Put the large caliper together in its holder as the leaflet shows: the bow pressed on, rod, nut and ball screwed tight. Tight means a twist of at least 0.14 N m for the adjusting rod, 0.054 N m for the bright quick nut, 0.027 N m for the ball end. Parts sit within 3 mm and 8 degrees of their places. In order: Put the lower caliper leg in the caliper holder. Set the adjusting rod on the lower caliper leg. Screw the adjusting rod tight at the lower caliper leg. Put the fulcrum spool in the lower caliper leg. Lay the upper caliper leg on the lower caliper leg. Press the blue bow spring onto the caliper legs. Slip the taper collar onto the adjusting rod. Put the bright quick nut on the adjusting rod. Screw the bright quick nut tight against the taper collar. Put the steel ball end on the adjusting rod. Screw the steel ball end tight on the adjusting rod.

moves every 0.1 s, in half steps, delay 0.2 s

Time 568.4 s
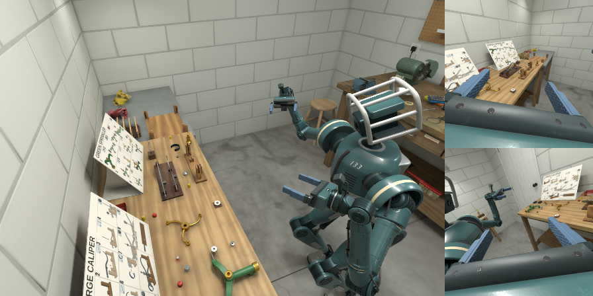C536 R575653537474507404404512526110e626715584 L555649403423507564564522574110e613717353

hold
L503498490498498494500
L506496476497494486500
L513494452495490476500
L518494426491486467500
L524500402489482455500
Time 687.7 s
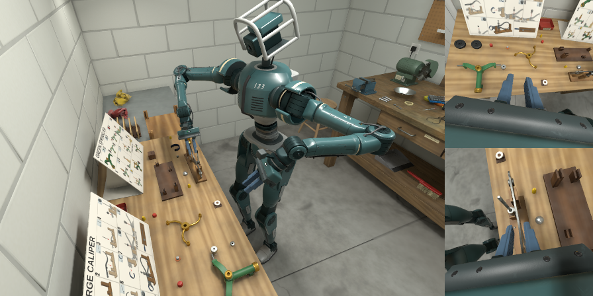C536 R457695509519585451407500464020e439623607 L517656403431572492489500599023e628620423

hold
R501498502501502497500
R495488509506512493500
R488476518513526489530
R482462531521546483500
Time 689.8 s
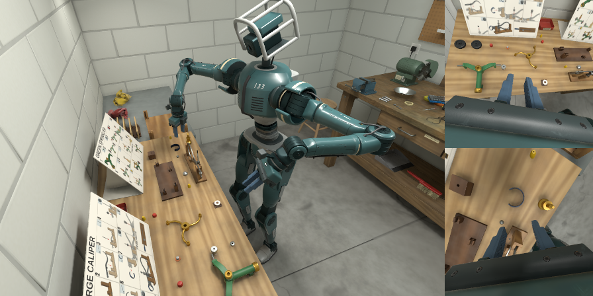C536 R432697556491599514563495577050e445619618 L517656403431572492489500599023e628620423

R488534520504532511500
R496516510500516506500
R500506504501506502500
hold
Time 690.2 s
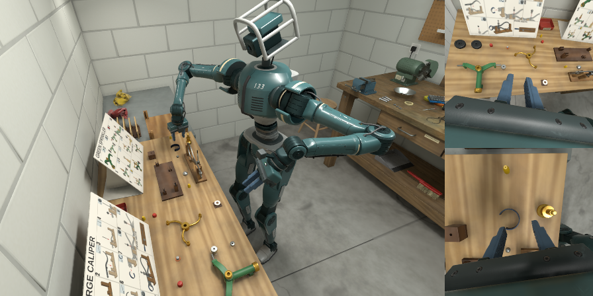C536 R428706561487597522585499553050e444621617 L517656403431572492489500599023e628620423

R499500498
R499502498500500500470
R499518496498508501500
R499536496498516501500
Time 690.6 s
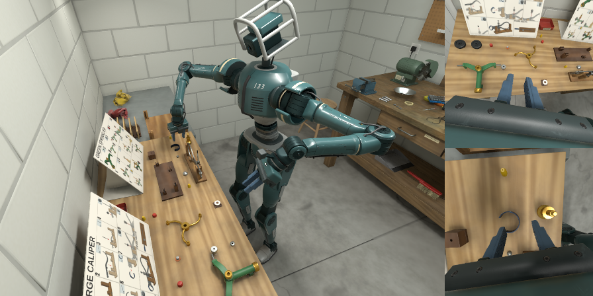C536 R428707562487597522586499552050e444622616 L517656403431572492489500599023e628620423

R497552499500522500500e484514472
R496556501501522502500e485514474
R498546505501514502500
R500536506500506500500
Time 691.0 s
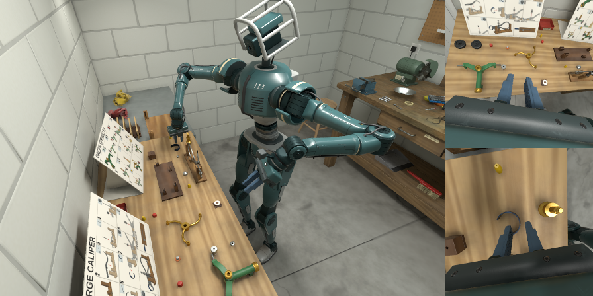C536 R428715561490597523591500541020e441624612 L517656403431572492489500599023e628620423

R500528504
R499526503
R498514501
hold
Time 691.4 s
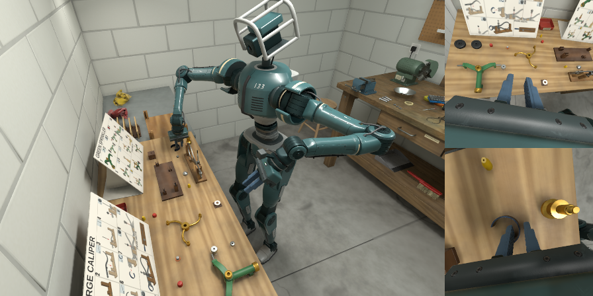C536 R428722562491597524593500537020e441627610 L517656403431572492489500599023e628620423

hold
R501506502500500500480
hold
hold
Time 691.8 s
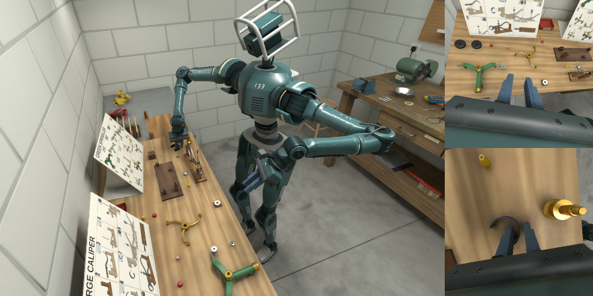C536 R428723562490597524593500537014e441627610 L517656403431572492489500599023e628620423

hold
R499506503
hold
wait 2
R499502503
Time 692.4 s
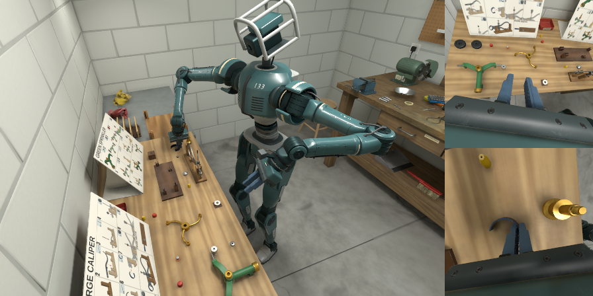C536 R428723562490597524593500537004e441627610 L517656403431572492489500599023e628620423

R499490503
R499472503
R500448500
R499430498
R499416498
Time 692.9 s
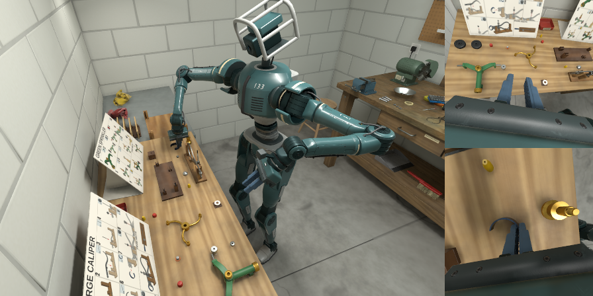C536 R427718562490597524593500537004e442625612 L517656403431572492489500599023e628620423

R499410498
R500416500
R500430500
R500448500
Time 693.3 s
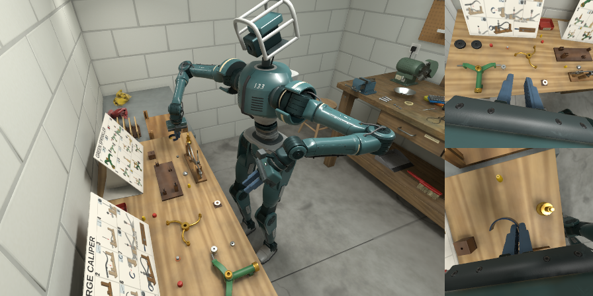C536 R427700562490597524593501537004e445620618 L517656403431572492489500599023e628620423

R500466500
R500484500
hold
hold
